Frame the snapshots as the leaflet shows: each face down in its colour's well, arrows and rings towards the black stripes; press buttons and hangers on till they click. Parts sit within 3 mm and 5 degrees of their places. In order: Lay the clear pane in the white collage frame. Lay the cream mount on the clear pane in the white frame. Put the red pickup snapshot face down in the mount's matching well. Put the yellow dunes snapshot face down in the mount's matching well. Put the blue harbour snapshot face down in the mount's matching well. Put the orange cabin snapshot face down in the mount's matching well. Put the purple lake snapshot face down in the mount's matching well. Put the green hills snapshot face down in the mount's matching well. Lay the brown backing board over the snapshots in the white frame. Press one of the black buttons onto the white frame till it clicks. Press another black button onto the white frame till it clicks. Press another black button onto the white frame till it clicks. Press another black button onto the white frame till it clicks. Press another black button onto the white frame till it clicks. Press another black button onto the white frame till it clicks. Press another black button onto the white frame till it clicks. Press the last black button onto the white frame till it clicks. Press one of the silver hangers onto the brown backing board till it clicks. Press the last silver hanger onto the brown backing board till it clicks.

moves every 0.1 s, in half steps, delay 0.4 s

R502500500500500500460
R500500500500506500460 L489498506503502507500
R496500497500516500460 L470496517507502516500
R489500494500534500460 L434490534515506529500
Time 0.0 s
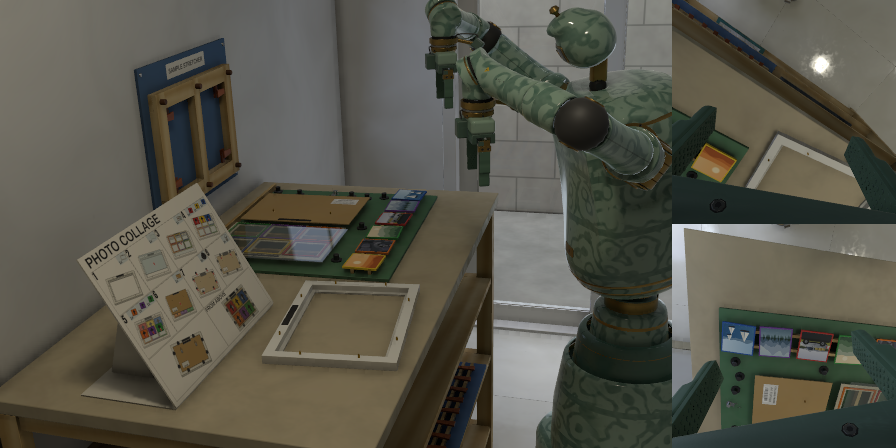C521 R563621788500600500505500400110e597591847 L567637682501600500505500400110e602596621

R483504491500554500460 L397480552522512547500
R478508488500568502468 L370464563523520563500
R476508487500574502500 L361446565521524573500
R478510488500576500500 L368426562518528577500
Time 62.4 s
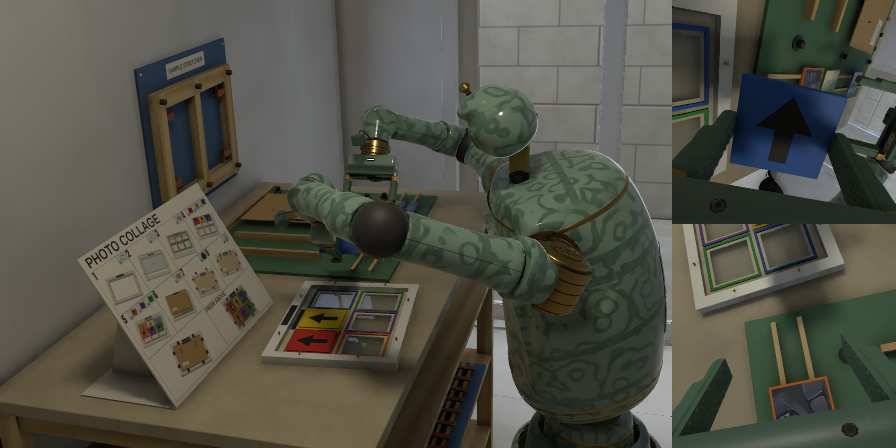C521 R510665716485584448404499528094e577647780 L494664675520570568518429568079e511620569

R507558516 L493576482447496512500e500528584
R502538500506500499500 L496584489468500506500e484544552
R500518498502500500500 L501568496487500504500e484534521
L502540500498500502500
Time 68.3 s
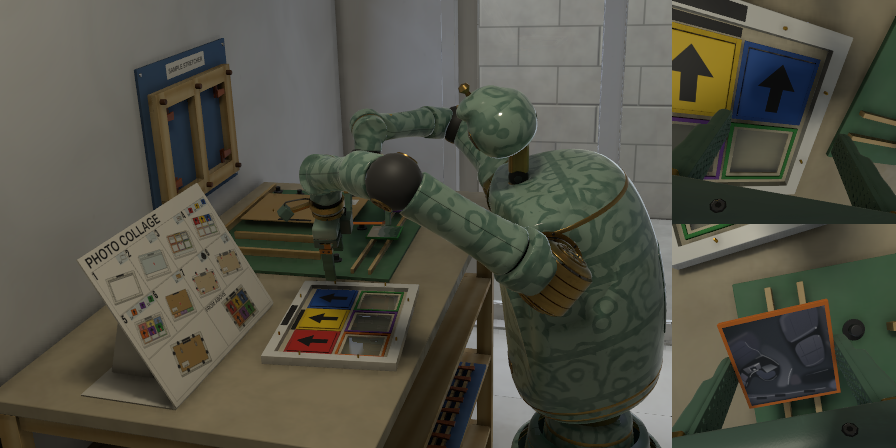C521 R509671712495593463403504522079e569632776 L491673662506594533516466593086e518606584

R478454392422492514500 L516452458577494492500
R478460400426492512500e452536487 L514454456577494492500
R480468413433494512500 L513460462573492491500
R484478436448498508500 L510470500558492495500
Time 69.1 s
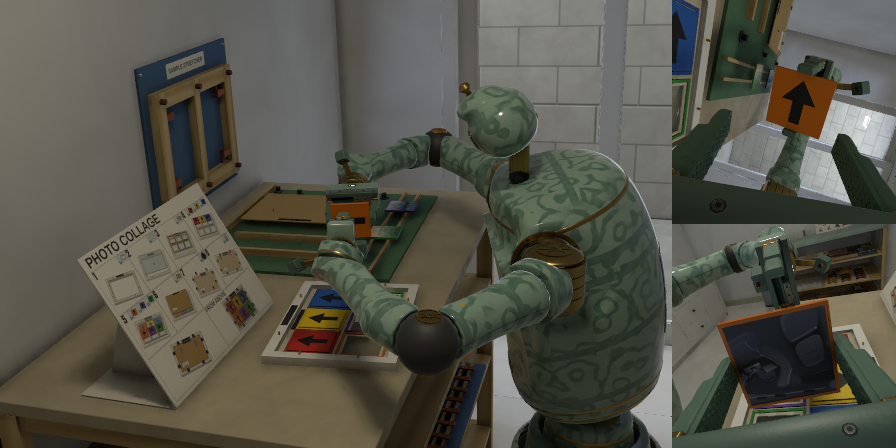C521 R500653667494512401400501506079e556645774 L498654647507513599500401513086e525649528

R502500500500500500500
R502500500
hold
L502500502500500500504
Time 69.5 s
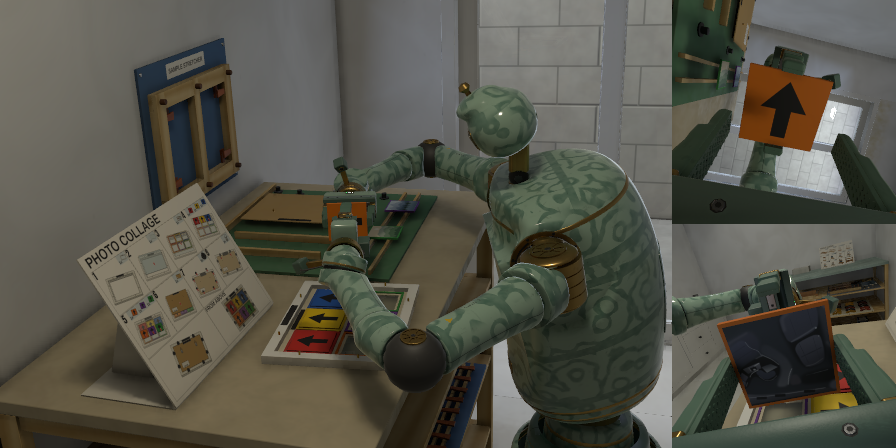C521 R499651664494500400400500506079e552651772 L499651657506500600500400500086e521659534

L502500513
L502500523
L500500531500502500500
L500502533
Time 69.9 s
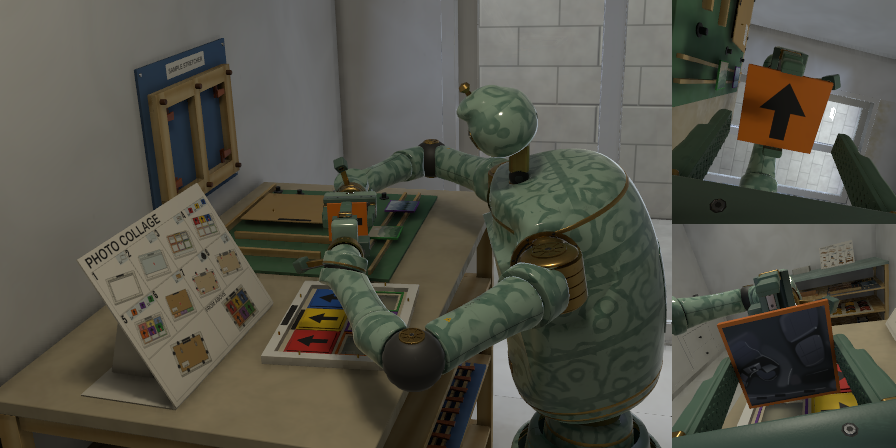C521 R499651664494500400400500506079e552652772 L499651658506500600500400500088e520659535

L501502529
L502500521
L504498511
hold
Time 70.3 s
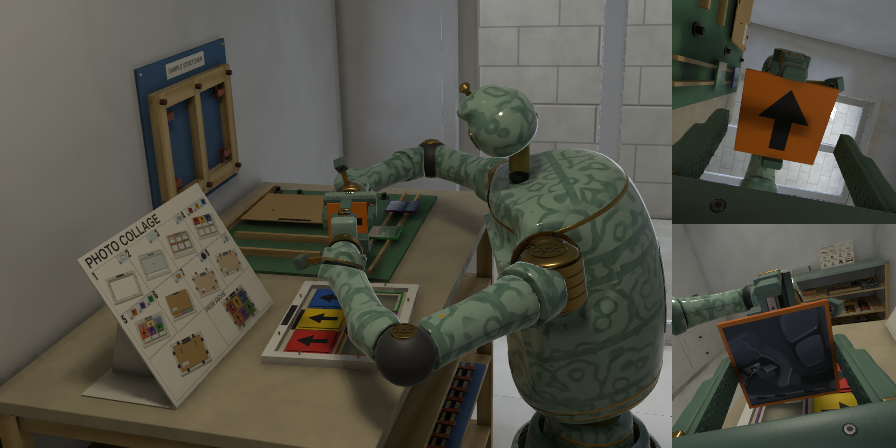C521 R499651664494500400400500506079e552651772 L499652663507500600500400500090e518659538

hold
hold
L500498500498500500484
hold
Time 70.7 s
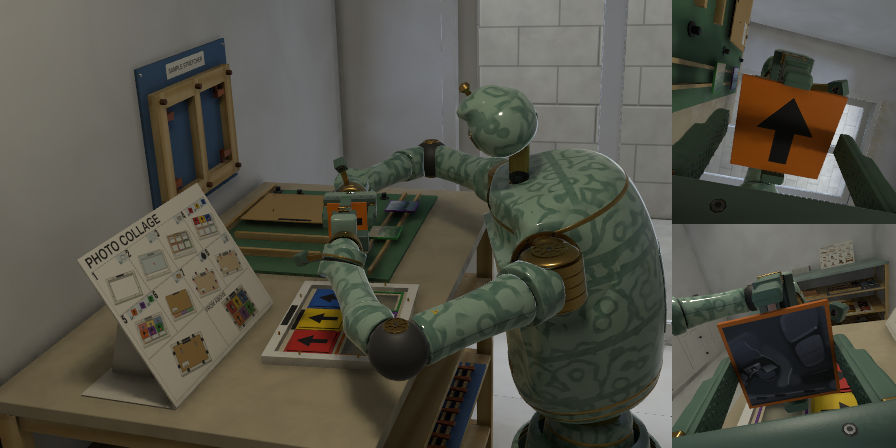C521 R499651664494500400400500506079e552651772 L499652667507500600500400500090e515659542

hold
L502500500
hold
L502500500500500500493
L502498500500500500504
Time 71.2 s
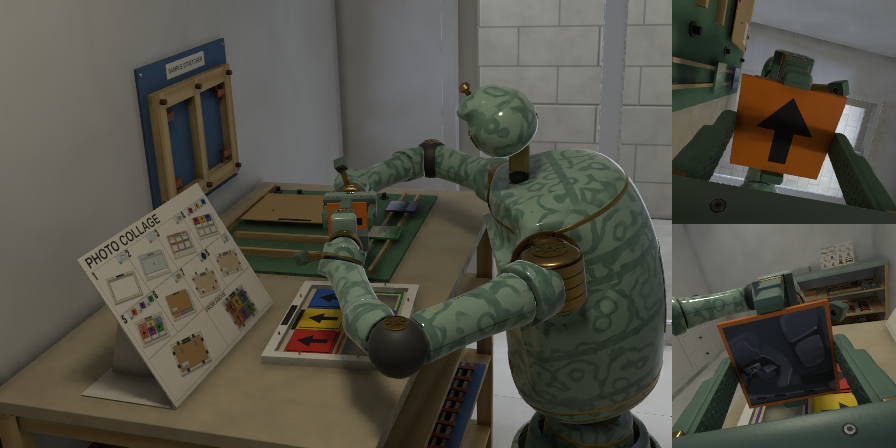C521 R499651664494500400400500506079e552652772 L499652667507501600499400501079e515658542

hold
hold
hold
hold
R502500498500500500515
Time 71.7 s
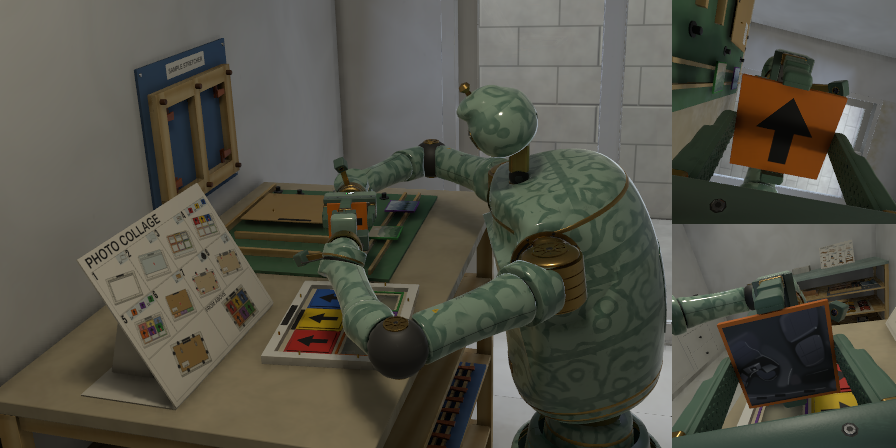C521 R499651664494500400400500506079e552651772 L499652667507501600499400501079e515658542

hold
hold
R500498500
hold
hold
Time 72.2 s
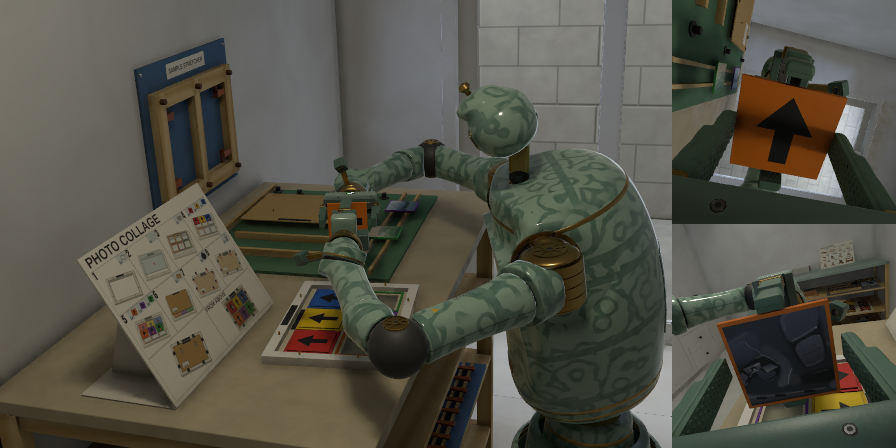C521 R499651664494500400400500506094e552652772 L499652667507501600499400501079e515658542

R502498509
R503498525
R508500552504500499500 L500500490
R515502584513500498500 L499500471
R522504608523502496500 L503506452485502501500
R530506620536502495500 L507516432458506504500
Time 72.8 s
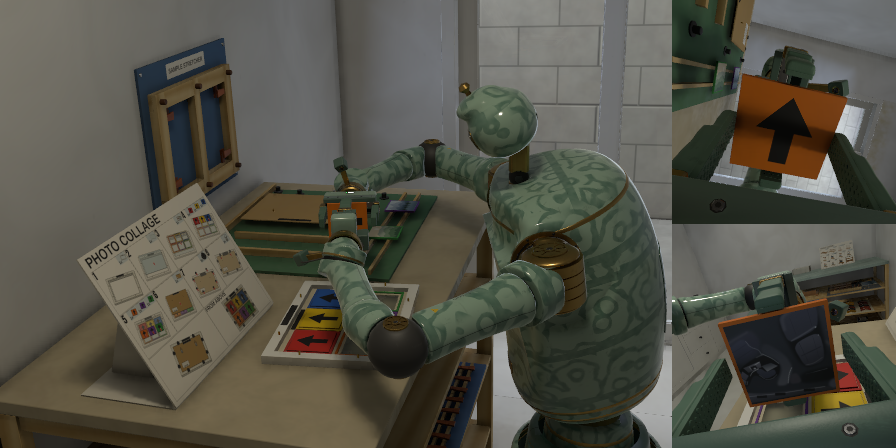C521 R499651665494500400400500506094e552652772 L499652667507501600499400501079e515658542

R538510623544504492500 L510524425436508506500
R539514626548504493500 L510532425425508508500
R537518627548504493500 L510538427421506509500
R535520629549504491500 L508540424419506511500
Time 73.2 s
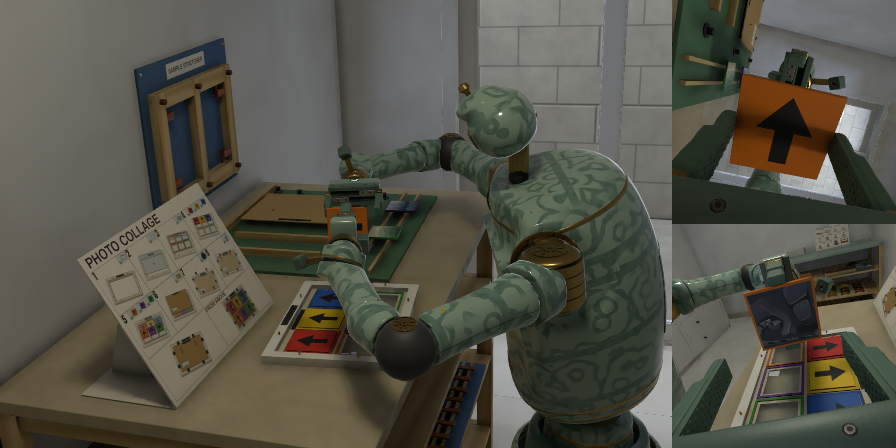C521 R502652684493512401400501507094e565650777 L499653659508508599500400508079e518656538

R537522629551504491500 L507540420419506511500
R538522631551504491500 L507542420418506513500
R540522632549504491500 L507544418418506513500
R540522632549504491500 L506544416418506515500e502444555
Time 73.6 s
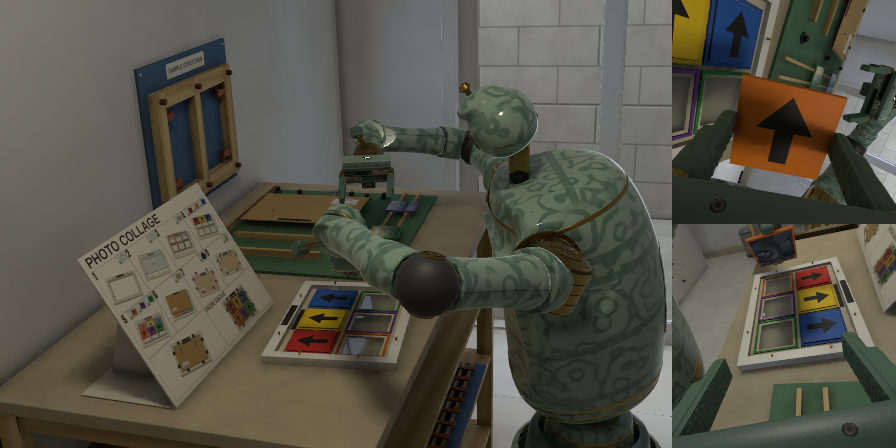C521 R510656711491545411401503511094e581648781 L501661643510558581507419557079e526628533

R538522631551504491500 L504556425428506513500e483480548
R538522631551504491500 L503582443445504510500e470504541
R538524633549504491500 L503586464464504507500e469512535
R540524632549504491500 L503566484
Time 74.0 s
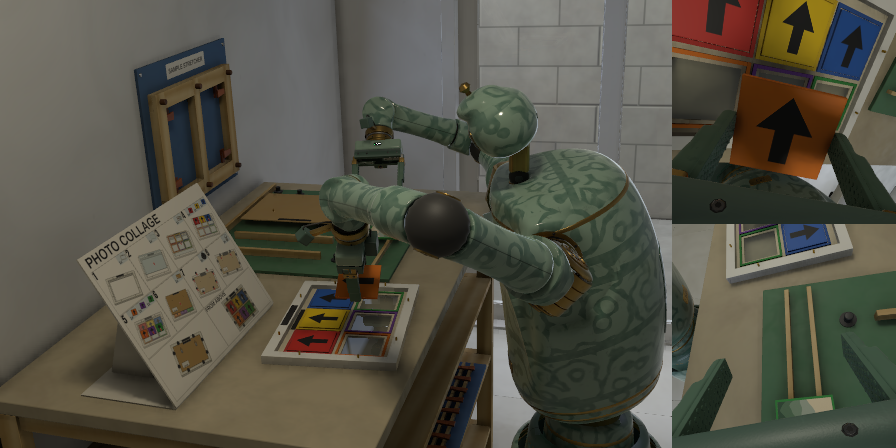C521 R517661739492573432401504516094e588648781 L502670626506593535516464592079e531609541

R540526632551504491500 L503538496
R540528632551504491500 L502516498500500500500
R536540619544502492500 L500502500
R529560595536502493500e531498496
